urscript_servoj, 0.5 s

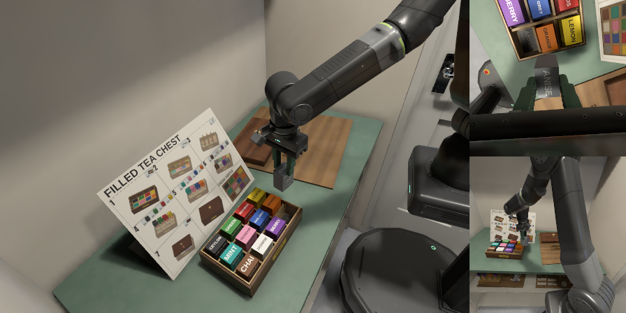R joints -37 38 82 0 60 -34, 511 252 178, 0 -1 -100, 94 -33 0, 33. Torso joints 473. Base. Camera 348 755 667, 41 -65 -64, -89 -45 -11
servoj([-0.6376, 0.6584, 1.4302, -0.0068, 1.0543, -0.5892])
rq_move(178)
set_torso([0.473])
set_base([0.000, 0.000, 0.0000])

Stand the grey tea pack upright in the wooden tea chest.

servoj([-0.7547, 0.6941, 1.4357, 0.0050, 1.0086, -0.6412])
rq_move(201)
set_base([0.000, 0.000, 0.0005])
